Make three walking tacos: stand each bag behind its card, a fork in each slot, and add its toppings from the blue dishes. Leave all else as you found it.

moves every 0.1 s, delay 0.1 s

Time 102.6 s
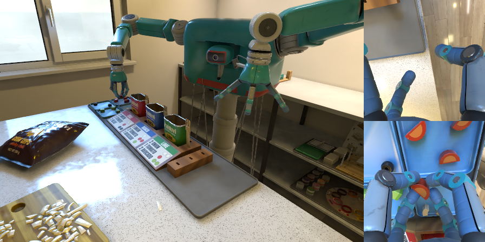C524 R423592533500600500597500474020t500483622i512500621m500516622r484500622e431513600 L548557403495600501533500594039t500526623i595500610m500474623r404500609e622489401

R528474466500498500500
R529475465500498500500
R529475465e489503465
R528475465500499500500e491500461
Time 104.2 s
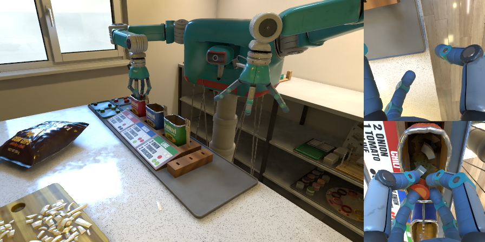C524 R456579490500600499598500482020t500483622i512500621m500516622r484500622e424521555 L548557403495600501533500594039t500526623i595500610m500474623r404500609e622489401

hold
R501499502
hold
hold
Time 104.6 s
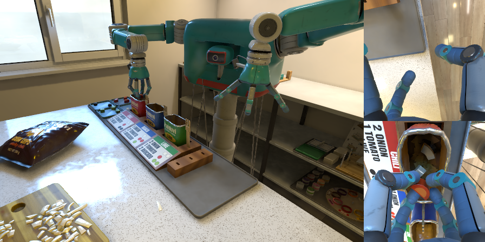C524 R456579491500600499598500482020t500483622i512500621m500516622r484500622e423521556 L548557403495600501533500594039t500526623i595500610m500474623r404500609e622489401

hold
Rt500502499m500498499r502500499
Rt500501500m500499500r501500500
Rt500498500i502500500m500502500r498500500
Rt500497500i503500500m500503500r497500500
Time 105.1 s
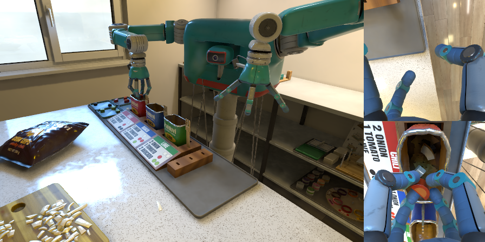C524 R456579491500600499598500482021t500483622i512500621m500517623r483500623e423521556 L548557403495600501533500594039t500526623i595500610m500474623r404500609e622489401

hold
Rr499500500
R496492502i504500501r498500500
R488480504t500499501i505500502m500501501
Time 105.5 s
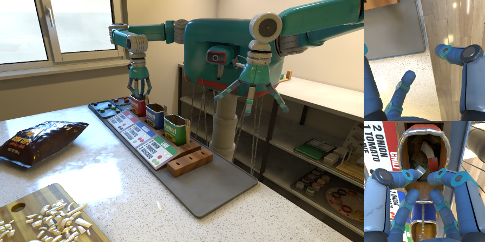C524 R456579491500600499598500482026t500480622i515500621m500519622r481500622e423521556 L548557403495600501533500594039t500526623i595500610m500474623r404500609e622489401

R475479508r499500501
R460489514i504500502
R452501520i502500501
R452509526
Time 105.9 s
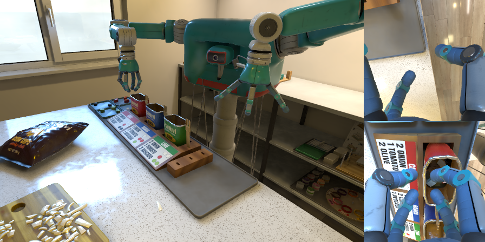C524 R442573495500600499598500482028t500479623i519500623m500520623r480500623e423517564 L548557403495600501533500594039t500526623i595500610m500474623r404500609e622489401

R457514531501500501500t500501500e502497536
R462518535e504497535
R466521538m500499500r501500500e506498534
R468523540e507498533
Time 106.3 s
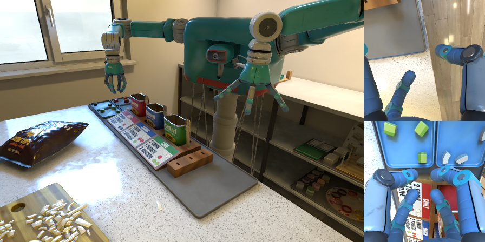C524 R424580509500600500598500482027t500480623i520500623m500520623r480500623e424516579 L548557403495600501533500594039t500526623i595500610m500474623r404500609e622488401

R471520537
R475517532
R483513523
hold
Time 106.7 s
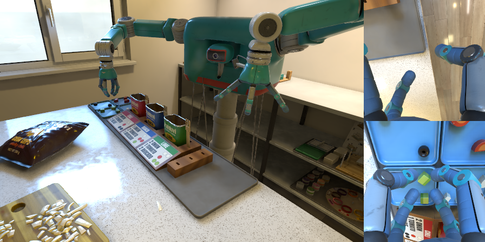C524 R412589525500600500598500482026t500480623i520500623m500519623r481500623e427515592 L548557403495600501533500594039t500526623i595500610m500474623r404500609e622488401

R499500502
hold
hold
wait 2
R501499499
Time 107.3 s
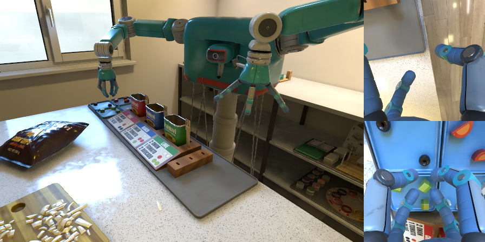C524 R411590526499600500598501482026t500480623i520500623m500519623r481500623e428515593 L548557403495600501533500594039t500526623i595500610m500474623r404500609e622488401

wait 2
R501498501
hold
R500500501
R499510503
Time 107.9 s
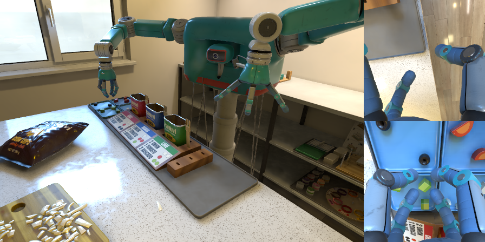C524 R411590526499600500598501482026t500480623i520500623m500519623r481500623e428515593 L548557403495600501533500594039t500526623i595500610m500474623r404500609e622488401

R497521506500500499500
R497525506
R498524504
R499519502
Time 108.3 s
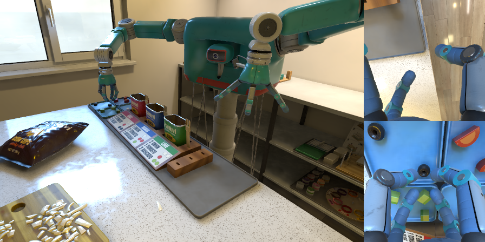C524 R410598528500600500598500482026t500480623i520500623m500519623r481500623e427518593 L548557403495600501533500594039t500526623i595500610m500474623r404500609e622488401

R500513501
R500506501
R500501501
hold
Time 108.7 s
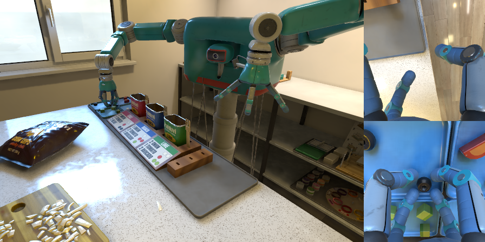C524 R409604528500600500598500482026t500480623i520500623m500519623r481500623e427522592 L548557403495600501533500594039t500526623i595500610m500474623r404500609e622488401

Rt500504500i496500500m500495500r505500500
Rt500505500m500494500
Rt500505500i495500500r505500500
Rt500502499i498500499m500497499r503500499
Rt500505497i493500497m500492496r508500496
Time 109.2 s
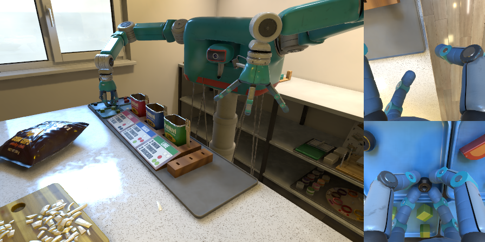C524 R409604528500600500598500482018t500484623i516500623m500515624r485500624e427522592 L548557403495600501533500594039t500526623i595500610m500474623r404500609e622488401

Ri494500497
Rt500504498m500494497r506500497
hold
hold
R501482500
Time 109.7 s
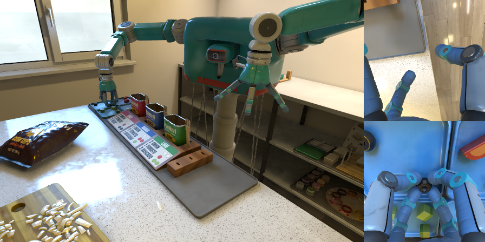C524 R409604528500600500598500482015t500486622i515500622m500514623r486500623e427522592 L548557403495600501533500594039t500526623i595500610m500474623r404500609e622488401

R503465499
R512458492
R523459483
R533467475
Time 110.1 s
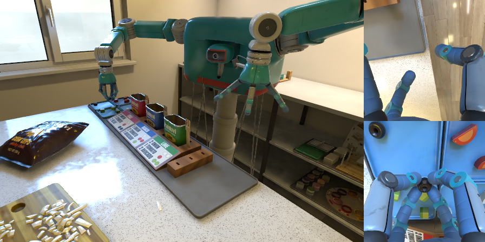C524 R412593526500600500598500482015t500486622i515500622m500514623r486500623e428516593 L548557403495600501533500594039t500526623i595500610m500474623r404500609e622488401

R540476471
R542480469e493501474
R542481469e492501470
R542481469
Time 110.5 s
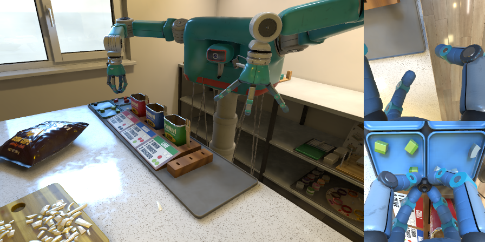C524 R427581514500600500598500482015t500486622i515500622m500514623r486500623e425515585 L548557403495600501533500594039t500526623i595500610m500474623r404500609e621487401

R542481469
R542485469
R540492471
R527508481499501500500
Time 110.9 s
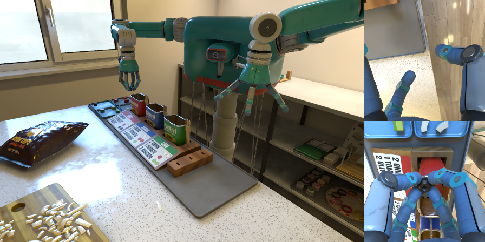C524 R446574500500600500598500482015t500486622i515500622m500514623r486500623e423517568 L548557403495600501533500594039t500526623i595500610m500474623r404500609e621487401

R513520491
R504517498
hold
hold
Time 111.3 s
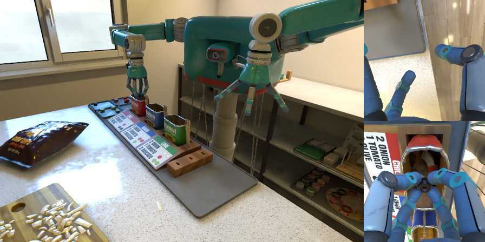C524 R453579494500600499598500481015t500486622i515500622m500514623r486500623e423522560 L548557403495600501533500594039t500526623i595500610m500474623r404500609e621487401

hold
hold
hold
hold
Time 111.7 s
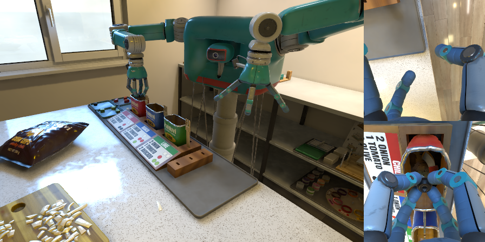C524 R453580494500600499598500481015t500486622i515500622m500514623r486500623e423522560 L548557403495600501533500594039t500526623i595500610m500474623r404500609e621487401

R500499501
hold
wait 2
Rt500501500i497500499m500497499r503500499
Rt500499500i499500500m500499500r501500500
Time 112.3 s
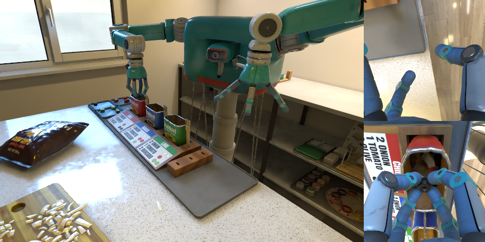C524 R453580494500600499598500481015t500486622i515500622m500514623r486500623e423522560 L548557403495600501533500594039t500526623i595500610m500474623r404500609e621487401

Rt500499500i502500500m500502500r498500500
Rt500498500i503500500m500503500r497500500
hold
Ri501500500
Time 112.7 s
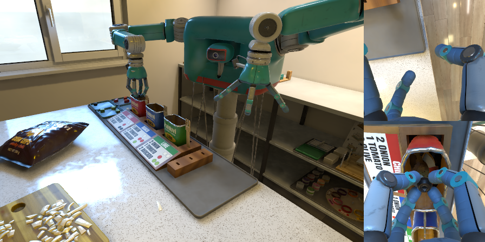C524 R453580494500600499598500481019t500484623i516500623m500516623r484500623e423522560 L548557403495600501533500594039t500526623i595500610m500474623r404500609e621487401

R498491502t500499500m500502500r498500500
R494476505t500499500i501500500
R483476511
R467491519t500499500
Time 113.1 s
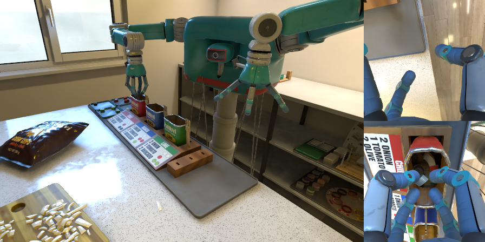C524 R451575495500600499598500481022t500483623i518500623m500518623r482500623e423520562 L548557403495600501533500594039t500526623i595500610m500474623r404500609e621487401

R456505525501499500500
R453512527
R453514527e503495533
R454514526e504496528
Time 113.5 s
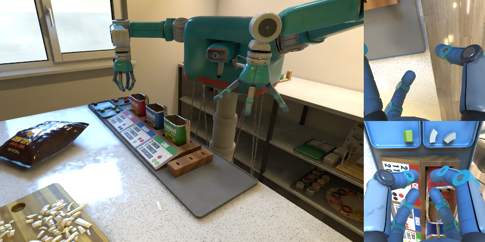C524 R434576505500600500598500482023t500482623i518500623m500518623r482500623e423517576 L548557403495600501533500594039t500526623i595500610m500474623r404500609e621487401

R453514526e505496524
R453514526
R454514526
R454514526
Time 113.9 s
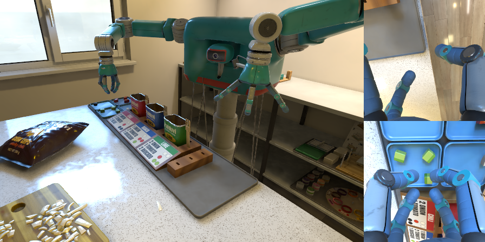C524 R414582516500600500598500482024t500482623i519500623m500518623r482500623e425515586 L548557403495600501533500594039t500526623i595500610m500474623r404500609e622488401

R457513524t500499500m500501500r499500500
R462511521
R474508515
R489503507
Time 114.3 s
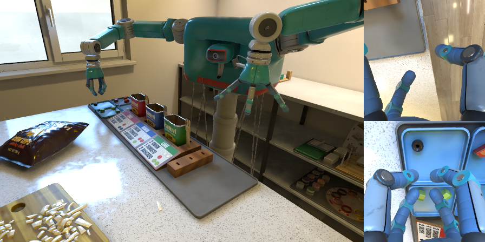C524 R395589527500600500598500482025t500481623i519500623m500519623r481500623e426517590 L548557403495600501533500594039t500526623i595500610m500474623r404500609e622488401

hold
R501498500
hold
hold
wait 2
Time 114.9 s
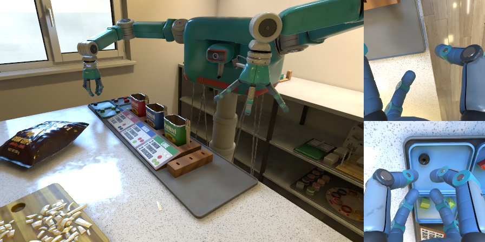C524 R392590529500600500598500482025t500481623i519500623m500519623r481500623e426518590 L548557403495600501533500594039t500526623i595500610m500474623r404500609e622488401

R501499500
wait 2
R501498500
R500500501
R498510503
R496521506
R496526506
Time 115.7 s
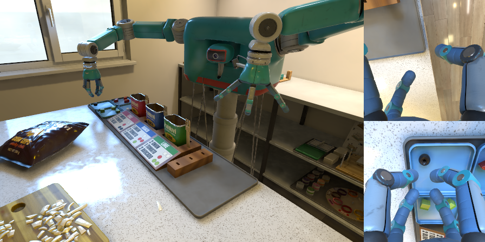C524 R392592529500600500598500482025t500481623i519500623m500519623r481500623e426519589 L548557403495600501533500594039t500526623i595500610m500474623r404500609e622488401

R498525504
R499519502
R500513501
hold
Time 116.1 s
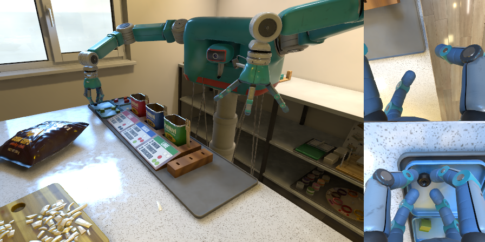C524 R390603531500600500598500482025t500481623i519500623m500519623r481500623e426524588 L548557403495600501533500594039t500526623i595500610m500474623r404500609e622488401

R501500501
Rt500503500i497500500m500496500r504500500
Rt500504500i496500500m500495500
R500499500t500504500m500495500r505500500
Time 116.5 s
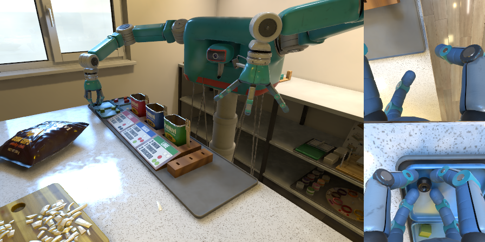C524 R390604531500600500598500482024t500481623i518500623m500519623r481500623e426525588 L548557403495600501533500594039t500526623i595500610m500474623r404500609e622488401

Rt500501500i499500500m500499500r501500500
Rt500503499i495500498m500494497r506500498
Rt500504498i494500497m500493497r506500497
Rr507500497
